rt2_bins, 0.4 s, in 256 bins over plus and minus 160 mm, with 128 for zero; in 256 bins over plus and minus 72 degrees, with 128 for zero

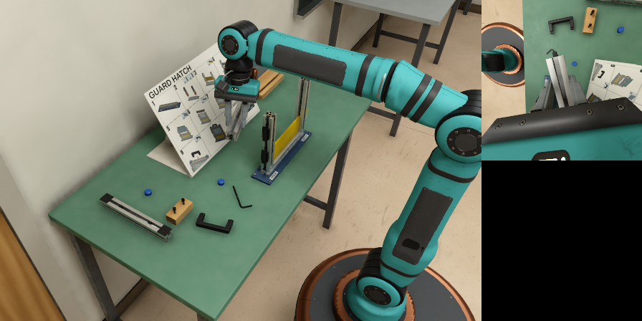R 553 71 255, -6 17 -98, 93 37 0, 30. Camera 17 824 977, 41 -60 -68, -82 -57 0

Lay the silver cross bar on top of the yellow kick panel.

0 128 46 142 128 128 108 255
